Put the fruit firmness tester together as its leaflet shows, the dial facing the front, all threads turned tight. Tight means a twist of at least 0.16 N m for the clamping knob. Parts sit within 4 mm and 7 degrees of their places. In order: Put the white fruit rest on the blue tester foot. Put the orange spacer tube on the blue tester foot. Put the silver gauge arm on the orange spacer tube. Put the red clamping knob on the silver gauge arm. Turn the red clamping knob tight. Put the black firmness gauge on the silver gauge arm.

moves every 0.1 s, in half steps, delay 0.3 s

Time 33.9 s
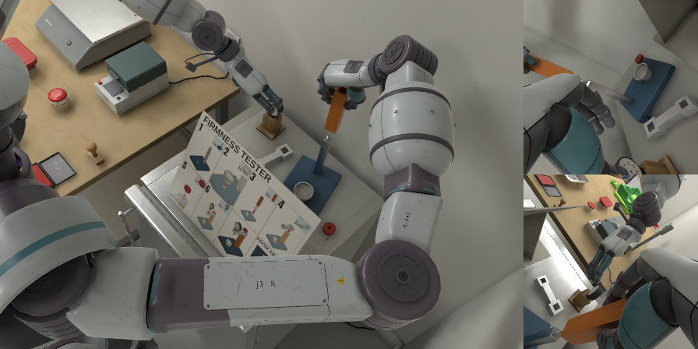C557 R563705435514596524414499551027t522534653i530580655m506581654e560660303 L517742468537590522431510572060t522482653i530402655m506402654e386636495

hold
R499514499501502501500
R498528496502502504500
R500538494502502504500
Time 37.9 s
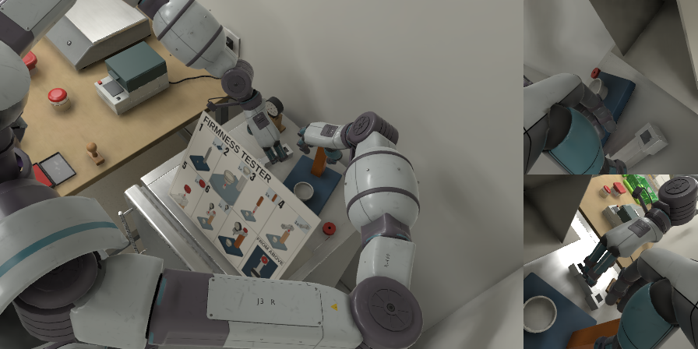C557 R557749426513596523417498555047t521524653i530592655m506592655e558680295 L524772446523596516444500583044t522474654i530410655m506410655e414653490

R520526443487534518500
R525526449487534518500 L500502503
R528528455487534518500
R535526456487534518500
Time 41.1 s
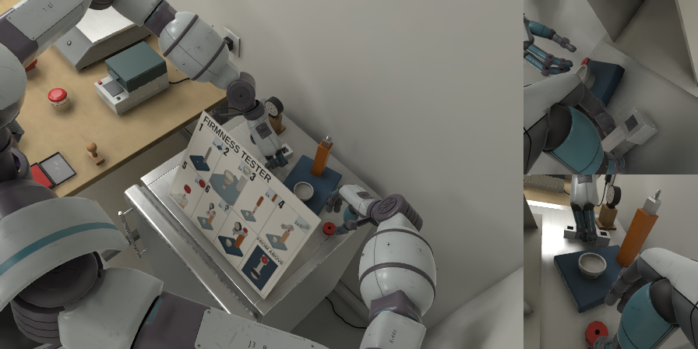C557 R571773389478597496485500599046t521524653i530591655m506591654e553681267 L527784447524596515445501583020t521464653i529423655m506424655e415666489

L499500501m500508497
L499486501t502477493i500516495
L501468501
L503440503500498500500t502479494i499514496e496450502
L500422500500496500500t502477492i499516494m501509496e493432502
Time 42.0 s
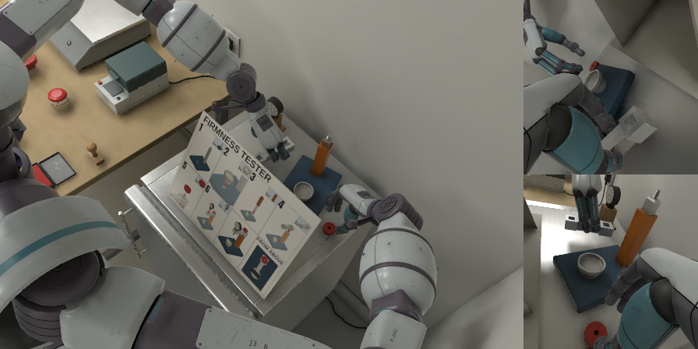C557 R571773389478597496485500599046t521524653i530591655m506591654e554681267 L527774448524596516443501582016t522460653i529424655m506424655e414657490

L521404486499484501500
L536406473500482500500
L549420456501480501500
L559432445501478501500
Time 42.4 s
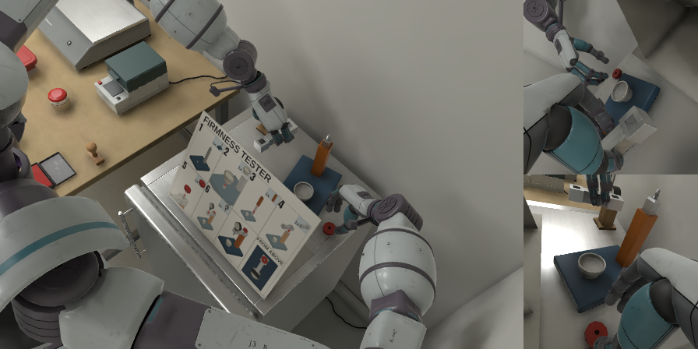C557 R571773389478597496485500599046t521524653i530591655m506591654e554681267 L527753448523596517437501578016t522461653i529424655m506424655e413637488

L567442439500478500500
L570448436500478500500
L568454438500478500500
L563458441501480499500
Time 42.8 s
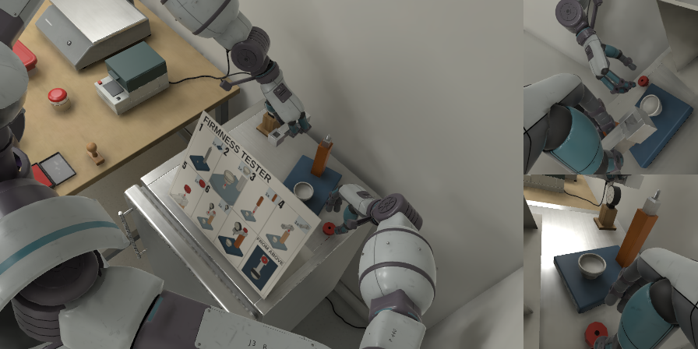C557 R571773389478597496485500599046t521524653i530591655m506591654e554681267 L536737441520596520427501568016t522461653i529424655m506424655e424614474

L545474457501486499500
L529490475501492499500e533482446
L516502488500494500500e521496471
L512504490500496500500e518502481
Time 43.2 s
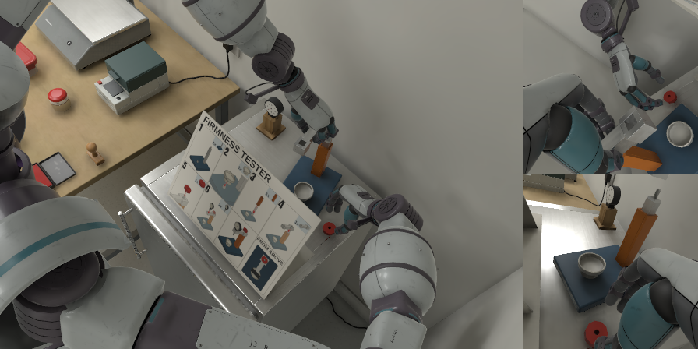C557 R571773389478597496485500599046t521524653i530591655m506591654e554681267 L550727428516596522417501556016t522461653i529424655m506424655e441596449

L507514493e510514504
Re501500499 L503518497501498499500e502522518
Le502514515
hold
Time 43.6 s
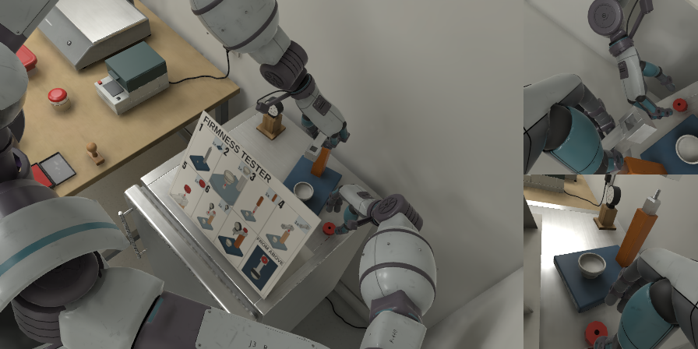C557 R571773389478597496485500599046t521524653i530591655m506591654e553681267 L555726424515596523414501552016t522461653i529424655m506424655e447595441

hold
hold
hold
L501512501503500500500
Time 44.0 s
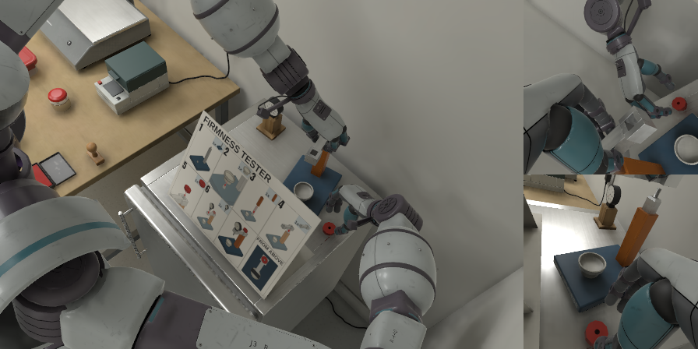C557 R571773389478597496485500599046t521524653i530591655m506591654e554681267 L555728424515596524414501551016t522461653i529424655m506424655e447597444

L502522504506502500500
L500530506
L502524504e496540537
L500522500e494544538
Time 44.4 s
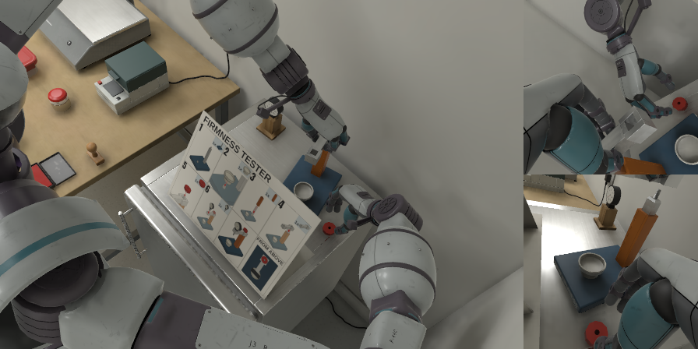C557 R571773389478597497485500599046t521524653i530591655m506591654e553681267 L555729424515596525414500551016t522461653i529424655m506424655e446599446

L499524499e494546538
L501520499e493542534
L499528499e497548533
L500530500e496548531
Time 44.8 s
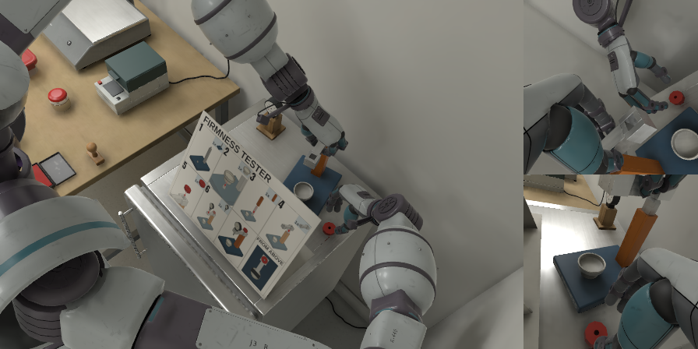C557 R571773389478597496485500599046t521524653i530591655m506591654e554681267 L555735425515595526414499552016t522461653i529424655m506424655e446608454

L500528500e497546527
L500516500
hold
hold
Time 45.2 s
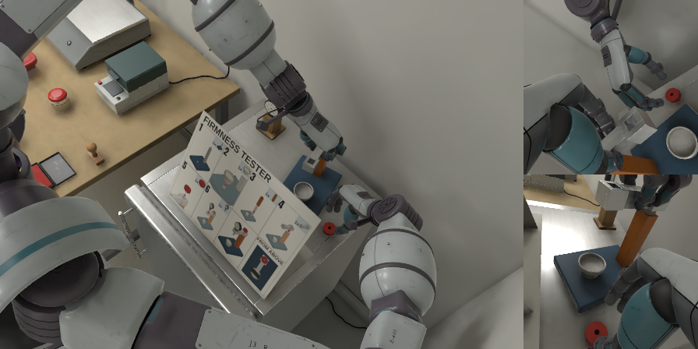C557 R571773389478597496485500599046t521524653i530591655m506591654e554681267 L556741424515595526414499552016t521461653i529424655m506424655e445617460

hold
R500512497 Lt501482495i500511497m500506498e496506507
R497524494 L500498500t500494498i500504499m500502499
R493534493 Lt500501500i500499500m500499500e495508509
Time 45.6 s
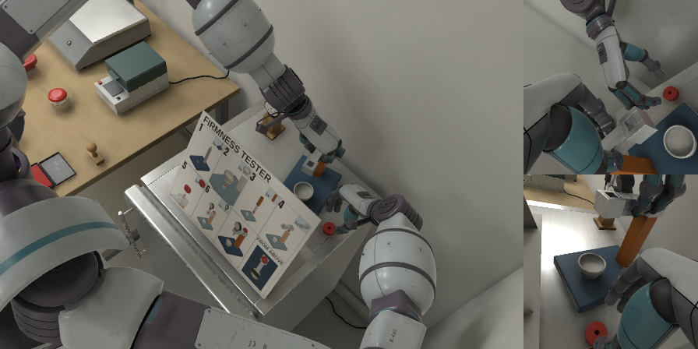C557 R571773389478597496485500599046t521524653i530591655m506591654e553681267 L556743424515595526414499552016t521461653i529424654m506424654e445620462

R494534495
R494534497 Li500499500m500499500
R494532497i500498500m500499500 Lt500501500
R494526497t500504500i500494500m500495500 Lt500503500i500497500m500497500
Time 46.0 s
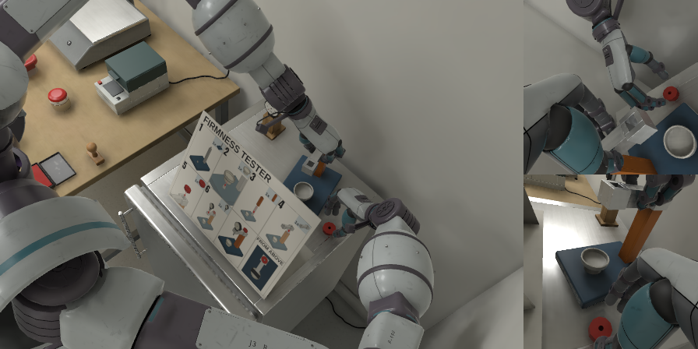C557 R570777388478597496485500599046t521524653i530591655m506591654e553683267 L556742424515595526414499552019t521462653i530423655m506423655e444622463

R496522499t500508500i500491500m500492500 Lt500507500i500493500m500494500
R497514500t500511500m500490500 Lt500508500i500491500m500491500
Rt500509501i500494500m500496501
Rt500497501i500499500m500496501
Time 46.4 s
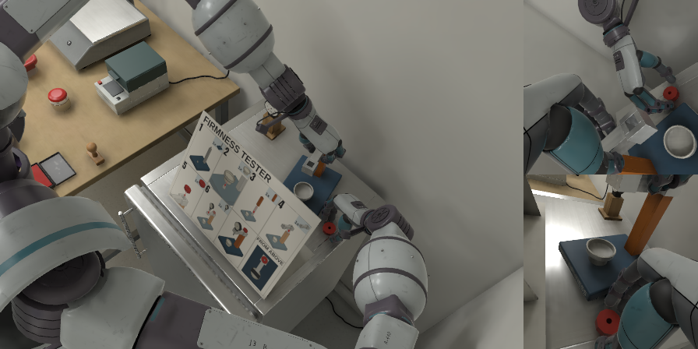C557 R569784387477597496485500599044t521525653i530589655m506589654e553686268 L556742424515595526414499552022t521464653i530421655m506421655e444622464

Rt500501499i500496499m500501500
Rt501508497i500492498m500499499
Rt502516496i500490497m500498499
Rt502516496i499489497m500496499
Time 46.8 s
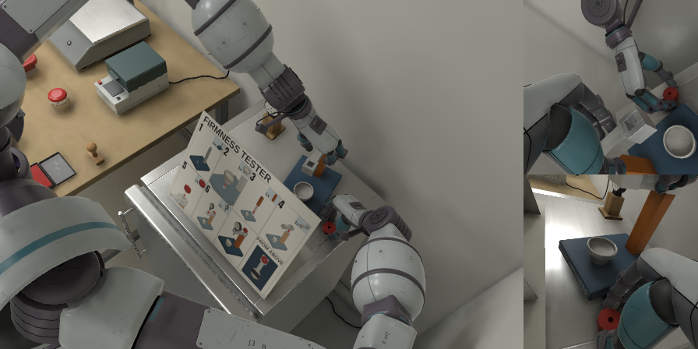C557 R569784388478597497485500599031t521532654i530584655m506582654e553686268 L555742424515595526414499552038t521471653i530413655m506413655e444622464

hold
Ri499488497m500497500 L501498501
R499504499t502515497
hold
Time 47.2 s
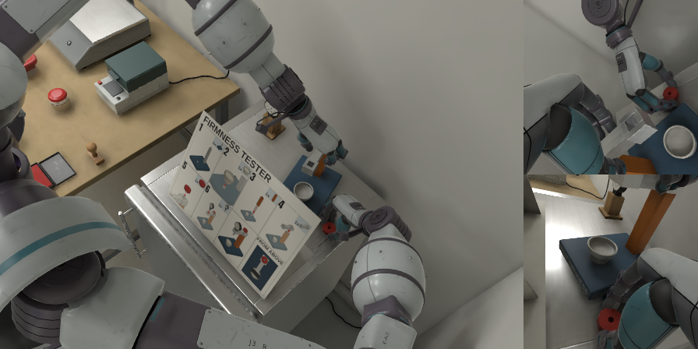C557 R569785388478597497485500599028t521533653i530582655m506581653e553686268 L555742424515595526414499552039t521472653i530412655m506413655e444622464

L501500499
hold
hold
hold
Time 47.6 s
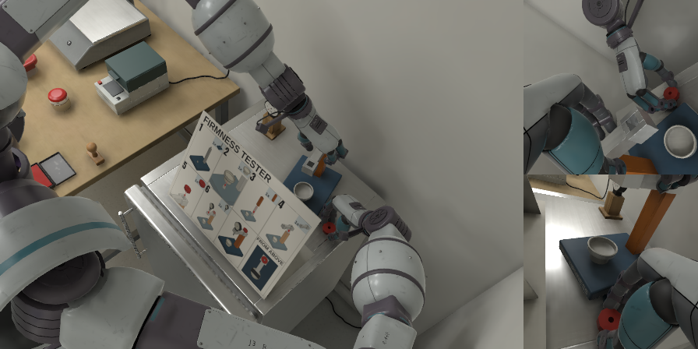C557 R569785388478597497485500599028t521533653i530582655m506580653e553686268 L556742425515595526414499552039t521472653i530412655m506413655e444622464

hold
L499490499e495500506
L497474494e484500515
R500494497 L493456493497498500500e470504527
R500476497 L487438496497494500500e460502531
R502448507t502513497i500490497m500498500e504472498 L481438509493486499500t500502500i500498500m500498500
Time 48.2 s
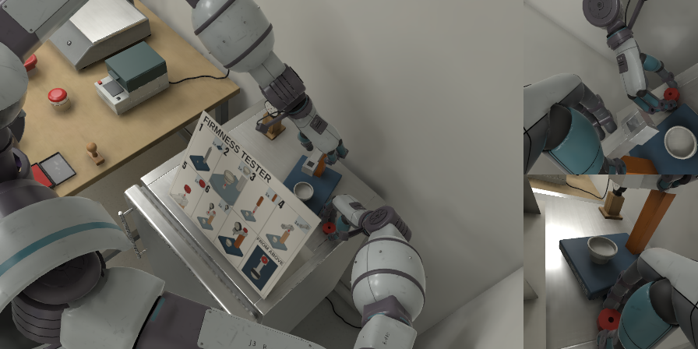C557 R569785388478597497485500599028t521533653i530582655m506580653e553686268 L555741424515595526415499552039t521472653i530412655m506412655e444622464

R505420518500498500500t502510498i500491498m500499500e507462504 L474448531489476498500t500505500i500495500m500495500
R510402531t502511498e510462512 L471466549486468498500
R513398539499498501500t502510498e512464519 L473476559483466498500
R515398549499498501500t501511497e513466531 L474482561483466498500
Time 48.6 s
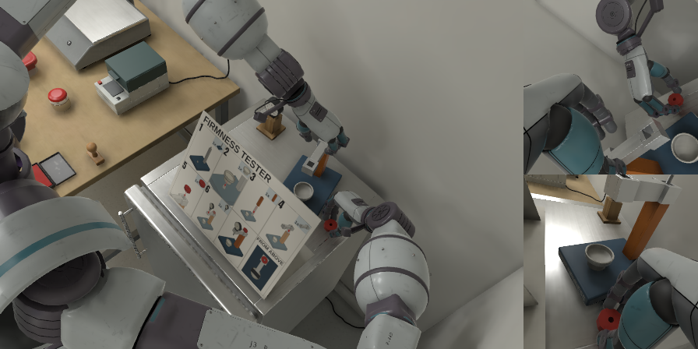C557 R569778388478597497485500599028t521533653i530582655m506580654e553684267 L553729425514596524411502546041t521472653i530411655m506411655e436621470

R512398555t501510498e513466536 L474486561483466498500
R505400562500498500500e513468545 L474488558483466498500
R493412570e514472556 L471494558483466498500
R485420578499498499500e512472563 L471494561484466496500
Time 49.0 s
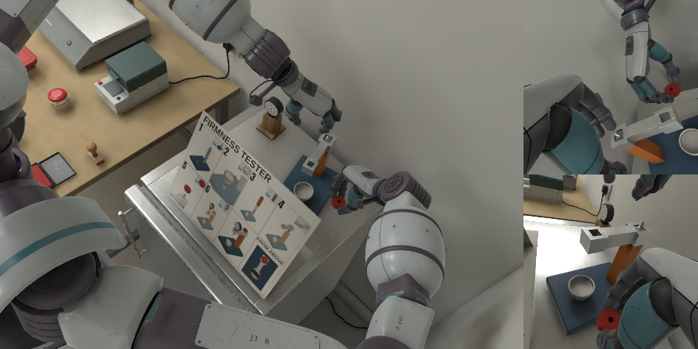C557 R572757397478597496484500599028t521533653i530583655m506580654e555676270 L547724436511598516403507523049t521476653i530408655m506408655e425622478

R477428587499498499500e513472572 L473494559484466496500
R470438592500498500500e510476577 L471502558483466498500
R467444595500498500500e508478580 L471504558483466498500
R472450586e503478573 L473500559486466498500
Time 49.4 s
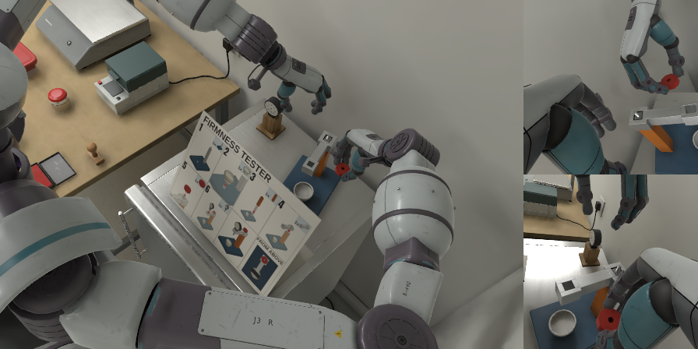C557 R570738411478597495482501598028t521533653i530582655m506580654e558670281 L541722447510599506401510497049t521476653i530407655m506408655e414626484

R473474568500498500500e501488564 L471508558486466498500
R483496545t502511497 L471512558484466496500
R492512520t502511498 L471516558484464496500
R500520503 L471524558483464498500
